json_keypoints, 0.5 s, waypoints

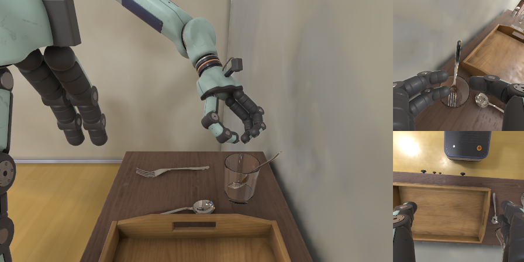R 528 -65 266, 0 0 -100, 0 100 0, 152, tips 0 -92 177, 15 90 178, -15 90 178. L 775 208 149, 37 -68 -63, -76 -61 21, 32, tips 0 28 158, 15 -26 161, -15 -26 160. Camera 664 -271 423, 2 88 -47, 100 -1 1
{"right": {"points": [528.0, -65.1, 386.0, 527.9, -151.3, 266.1, 528.0, 21.0, 266.0], "thumb": [0.0, -91.7, 176.7], "index": [15.2, 90.1, 178.2], "middle": [-15.2, 90.1, 178.2]}, "left": {"points": [730.4, 289.1, 225.4, 755.0, 191.8, 154.7, 794.8, 223.6, 143.9], "thumb": [0.0, 28.3, 158.3], "index": [15.2, -26.2, 160.7], "middle": [-15.2, -26.5, 160.4]}}

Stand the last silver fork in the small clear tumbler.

{"right": {"points": [527.9, -65.2, 386.2, 527.9, -151.3, 266.2, 528.0, 21.0, 266.2]}, "left": {"points": [691.5, 318.5, 226.6, 702.4, 243.9, 129.7, 723.4, 288.4, 111.9], "index": [15.2, -26.3, 160.6], "middle": [-15.2, -26.6, 160.3]}}
